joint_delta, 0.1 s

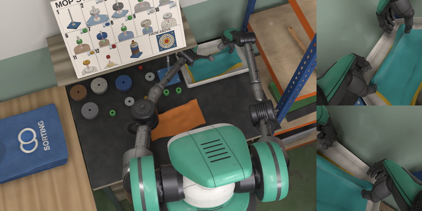R joints 63 11 -14 43 24 -63 -13, 724 -232 51, -3 -1 -100, 97 22 -3, 45, tips 15 17 124, 21 76 126, 4 76 125, -13 77 122, -27 79 109. L joints 82 -3 -85 38 57 -49 34, 684 -61 45, 0 -2 -100, -96 28 0, 45, tips 15 -17 124, 21 -76 125, 4 -77 125, -13 -77 122, -28 -79 109. Torso joints 248. Base. Camera -278 143 1709, 41 -1 -91, -12 -99 -4

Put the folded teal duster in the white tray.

R487505503531500496505501t500500500i500501500m500500500r500499500l500500500 L503513493528481500524500t500500500i500499500m500500500r500500500l500500500 B500500500
